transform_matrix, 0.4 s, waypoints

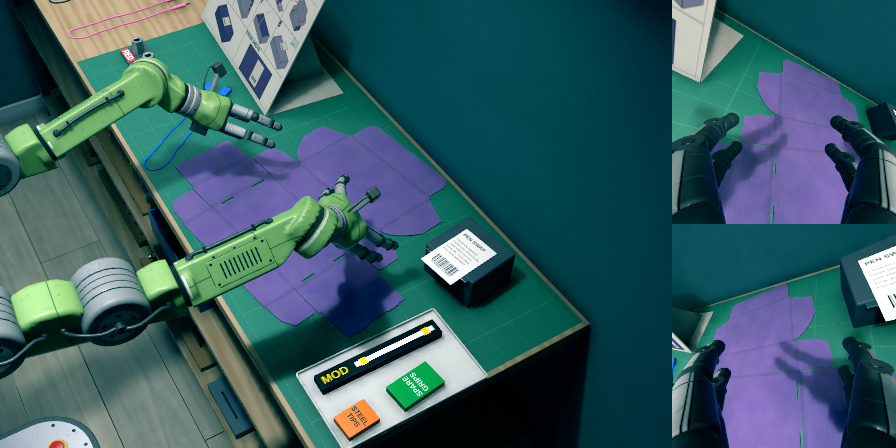R 777 -129 914, 65 41 -64, 14 -89 -42, 126, tips 18 -74 147, 18 74 147, -18 74 147, -18 -74 147. L 725 183 909, 74 -18 -64, 15 -89 42, 102, tips 18 60 147, 18 -58 147, -18 -58 147, -18 58 147. Base. Camera 205 -1008 2033, 35 58 -73, 86 -51 0
right matrix: 0.748 0.144 0.647 0.777 -0.181 -0.895 0.408 -0.129 0.638 -0.423 -0.644 0.914; gripper: 0.126; thumb: 0.018 -0.074 0.147; index: 0.018 0.074 0.147; middle: -0.018 0.074 0.147; ring: -0.018 -0.074 0.147
left matrix: 0.651 0.150 0.744 0.725 0.409 -0.895 -0.177 0.183 0.640 0.420 -0.644 0.909; gripper: 0.102; thumb: 0.018 0.060 0.147; index: 0.018 -0.058 0.147; middle: -0.018 -0.058 0.147; ring: -0.018 0.058 0.147
base: 0.000 0.000 0.000

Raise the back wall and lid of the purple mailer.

right matrix: 0.744 0.147 0.651 0.791 -0.184 -0.893 0.411 -0.128 0.642 -0.426 -0.638 0.888
left matrix: 0.649 0.148 0.747 0.738 0.413 -0.892 -0.182 0.191 0.639 0.426 -0.640 0.880; gripper: 0.087; thumb: 0.018 0.055 0.147; index: 0.018 -0.048 0.147; middle: -0.018 -0.048 0.147; ring: -0.018 0.048 0.147
